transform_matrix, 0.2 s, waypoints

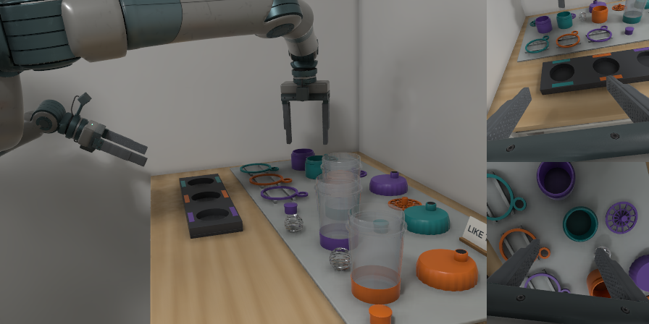R 732 -527 130, 7 1 -100, -1 -100 -1, 94. L 528 -105 131, 43 -75 -50, -87 -50 0, 128. Base. Camera -547 -785 427, 91 32 -26, 32 -95 -7
right matrix: 0.997 -0.010 0.074 0.732 -0.010 -1.000 0.009 -0.527 0.073 -0.009 -0.997 0.130; gripper: 0.094
left matrix: 0.249 -0.868 0.430 0.528 -0.437 -0.497 -0.750 -0.105 0.864 -0.001 -0.503 0.131; gripper: 0.128
base: 0.000 0.000 0.000

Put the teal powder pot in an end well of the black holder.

right matrix: 0.961 -0.260 0.099 0.767 -0.258 -0.966 -0.031 -0.545 0.103 0.004 -0.995 0.107
left matrix: 0.248 -0.868 0.430 0.528 -0.437 -0.496 -0.750 -0.105 0.864 -0.001 -0.503 0.131
base: 0.000 0.000 0.001
